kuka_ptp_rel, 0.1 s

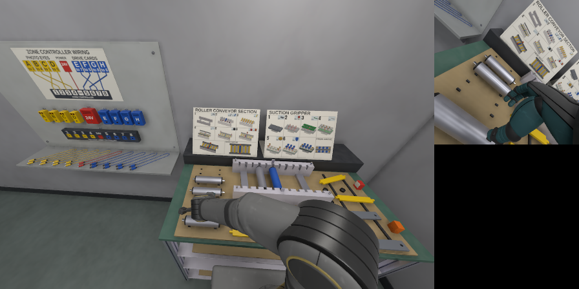R joints -28 5 21 131 -60 38 104, 360 219 120, 0 -1 -100, 99 -15 0, 55, tips 13 5 105, 18 74 105, 3 73 106. Torso joints 578. Base. Camera 26 165 714, 80 5 -60, 6 -100 0

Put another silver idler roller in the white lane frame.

PTP_REL {A1 -1.03, A2 1.81, A3 0.13, A4 0.19, A5 -3.38, A6 -0.47, A7 3.35}
GRIP(55.6)
